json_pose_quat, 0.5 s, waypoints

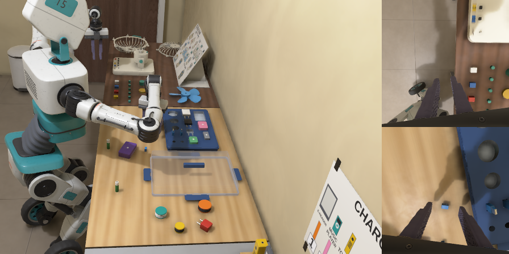R 406 -239 44, 1 0 -100, 66 -75 1, 62. L 400 400 162, 1 0 -100, 95 -31 0, 26. Base. Camera -403 -1572 1091, 52 66 -55, 82 -56 10
{"right": {"position": [0.406, -0.239, 0.044], "rotation": [0.002, 0.935, 0.354, 0.004], "gripper": 0.062}, "left": {"position": [0.400, 0.400, 0.162], "rotation": [0.001, 0.808, 0.589, 0.003], "gripper": 0.026}, "base": [0.000, 0.000, 0.000]}

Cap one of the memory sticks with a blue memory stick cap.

{"right": {"position": [0.405, -0.240, 0.018], "rotation": [0.000, 0.934, 0.358, 0.000], "gripper": 0.036}}
